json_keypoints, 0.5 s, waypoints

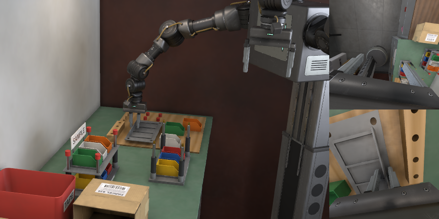R 497 -533 49, 0 0 -100, 86 -50 0, 24. L 401 370 546, 0 0 -100, 76 -65 0, 110. Base. Camera 1140 1409 840, -36 -87 -33, -93 37 4
{"right": {"points": [497.1, -533.4, 168.5, 478.4, -522.2, 48.5, 515.9, -544.1, 48.5]}, "left": {"points": [401.0, 369.5, 666.1, 450.1, 327.5, 545.9, 351.0, 411.6, 546.3]}, "base": [0.0, 0.0, 0.000]}

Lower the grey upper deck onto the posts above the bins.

{"right": {"points": [497.3, -533.3, 167.3, 487.9, -527.5, 47.3, 507.4, -538.9, 47.3]}, "left": {"points": [400.7, 369.5, 666.2, 449.8, 327.4, 546.0, 350.6, 411.5, 546.4]}}
